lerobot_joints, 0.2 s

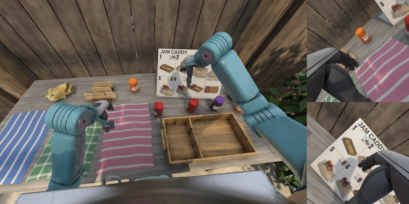R joints 51 29 -33 108 30 -98 37, 544 -200 1033, 0 0 -100, 100 0 0, 96, tips 15 -12 123, 21 106 124, 4 106 125. L joints 10 8 -18 142 -3 -109 18, 379 170 962, 0 0 -100, -100 0 0, 92, tips 15 7 124, 21 -99 125, 4 -101 125. Torso joints 348. Base. Camera 128 -6 1396, 60 -5 -80, -8 -100 0
{"right_j1.pos": 51.4, "right_j2.pos": 29.1, "right_j3.pos": -32.7, "right_j4.pos": 108.3, "right_j5.pos": 29.6, "right_j6.pos": -98.5, "right_j7.pos": 37.4, "right_grip.pos": 100, "right_thumb_x.pos": 15.0, "right_thumb_y.pos": -12.0, "right_thumb_z.pos": 123.1, "right_index_x.pos": 21.2, "right_index_y.pos": 105.6, "right_index_z.pos": 124.3, "right_middle_x.pos": 4.0, "right_middle_y.pos": 106.3, "right_middle_z.pos": 125.3, "left_j1.pos": 10.5, "left_j2.pos": 7.9, "left_j3.pos": -18.2, "left_j4.pos": 141.8, "left_j5.pos": -3.3, "left_j6.pos": -109.1, "left_j7.pos": 18.5, "left_grip.pos": 95, "left_thumb_x.pos": 15.3, "left_thumb_y.pos": 6.6, "left_thumb_z.pos": 124.2, "left_index_x.pos": 21.1, "left_index_y.pos": -99.4, "left_index_z.pos": 125.5, "left_middle_x.pos": 4.1, "left_middle_y.pos": -100.5, "left_middle_z.pos": 125.3, "t1.pos": 348.1, "forward.pos": 0.0, "left.pos": 0.0, "turn_left.pos": 0.0}

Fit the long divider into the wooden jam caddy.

{"right_j1.pos": 51.5, "right_j2.pos": 29.1, "right_j3.pos": -32.7, "right_j4.pos": 108.3, "right_j5.pos": 29.6, "right_j6.pos": -98.6, "right_j7.pos": 37.4, "right_grip.pos": 100, "right_thumb_x.pos": 15.0, "right_thumb_y.pos": -12.0, "right_thumb_z.pos": 123.1, "right_index_x.pos": 21.2, "right_index_y.pos": 105.6, "right_index_z.pos": 124.3, "right_middle_x.pos": 4.0, "right_middle_y.pos": 106.3, "right_middle_z.pos": 125.3, "left_j1.pos": 13.4, "left_j2.pos": 11.5, "left_j3.pos": -17.0, "left_j4.pos": 138.4, "left_j5.pos": 1.5, "left_j6.pos": -107.4, "left_j7.pos": 20.8, "left_grip.pos": 74, "left_thumb_x.pos": 15.3, "left_thumb_y.pos": -6.4, "left_thumb_z.pos": 124.2, "left_index_x.pos": 21.1, "left_index_y.pos": -87.4, "left_index_z.pos": 125.5, "left_middle_x.pos": 4.1, "left_middle_y.pos": -88.6, "left_middle_z.pos": 125.3, "t1.pos": 347.5, "forward.pos": 0.0, "left.pos": 0.0, "turn_left.pos": 0.0}
